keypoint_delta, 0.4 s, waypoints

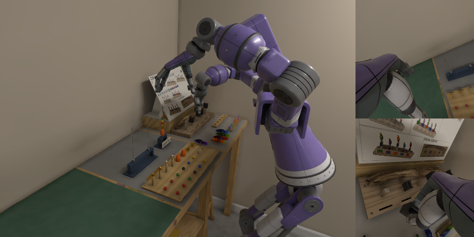R 140 554 1457, 12 98 -19, -16 20 97, 7, tips 15 31 124, 15 61 125, 6 45 62, -11 43 56. L 2 248 862, 0 100 0, 98 0 -22, 96, tips 15 12 123, 21 -106 124, 4 -106 125, -13 -107 122. Base. Camera 711, 1 38 92, 100 -3 0

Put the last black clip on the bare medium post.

R456527521481498495502496479t501508498i501492497m500500500r500500500 L500500500500500500500500500 B500500500
